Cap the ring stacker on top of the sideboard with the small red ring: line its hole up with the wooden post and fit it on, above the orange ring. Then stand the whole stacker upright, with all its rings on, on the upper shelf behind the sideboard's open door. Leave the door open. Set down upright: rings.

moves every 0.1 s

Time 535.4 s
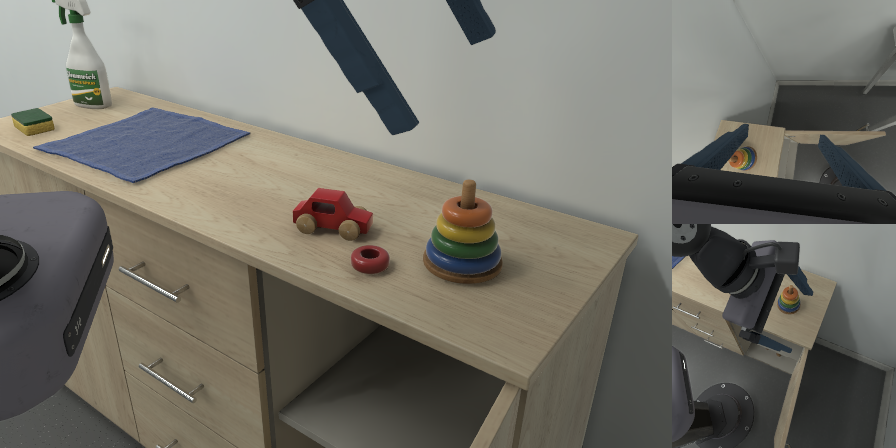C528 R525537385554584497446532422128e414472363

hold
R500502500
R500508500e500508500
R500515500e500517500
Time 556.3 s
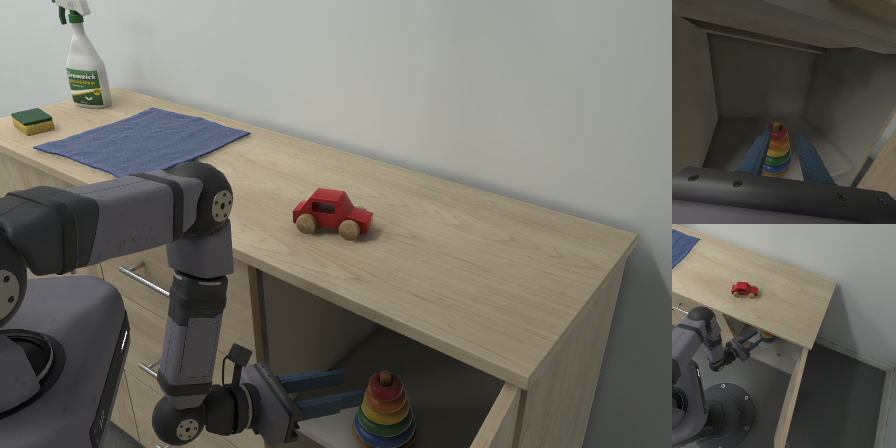C528 R504679445583527550552500414044e456586430

R491499489
R496499495
hold
hold
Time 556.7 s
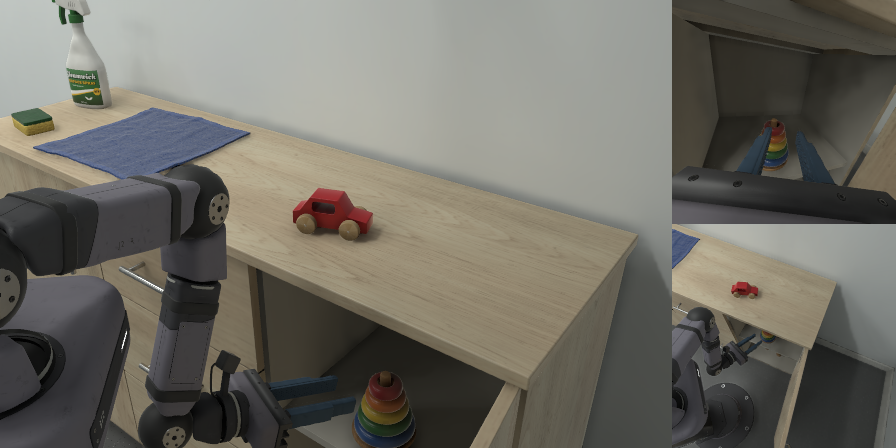C528 R502678442583527550551500414044e455587430

hold
hold
hold
hold
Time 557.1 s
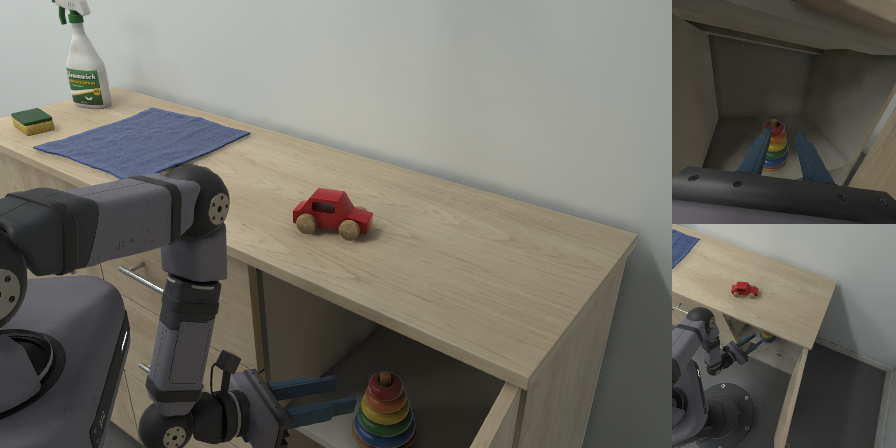C528 R502678442583527549551500414044e455587430

hold
hold
hold
hold
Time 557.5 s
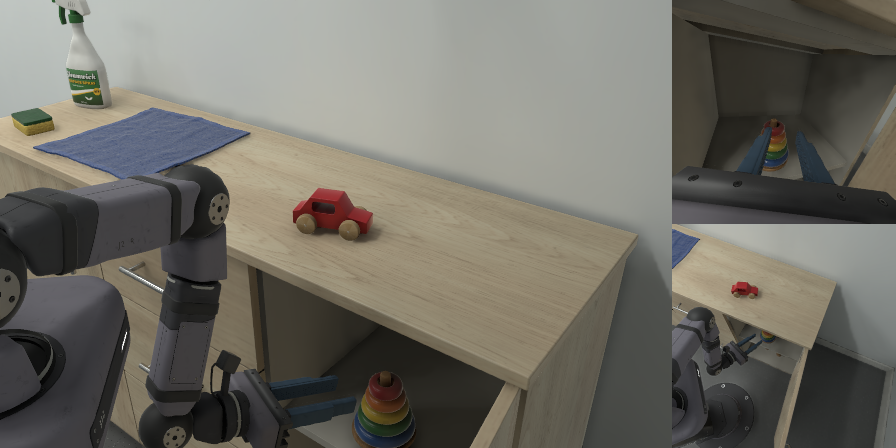C528 R502678442583527549551500414044e455587430

done
